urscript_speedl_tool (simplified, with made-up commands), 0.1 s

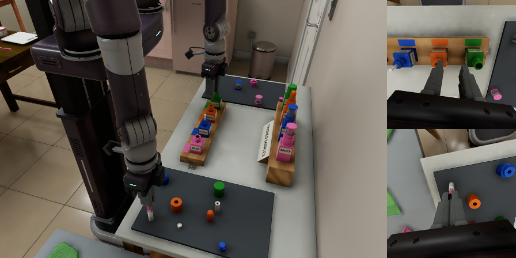R -109 560 426, 0 100 1, 29 0 96, 4. L 72 524 873, 0 100 0, 47 0 88, 31. Base. Camera 646, 0 62 78, 100 -1 0

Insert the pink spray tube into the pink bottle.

right: speedl(in_tool([0.004, 0.004, -0.086, 0.00, 0.00, 0.00]), a=5)
right: rq_move(255)
left: speedl(in_tool([0.086, 0.237, 0.006, 0.00, -0.01, -0.10]), a=5)
left: rq_move(170)
set_base([0.000, 0.000, 0.00])
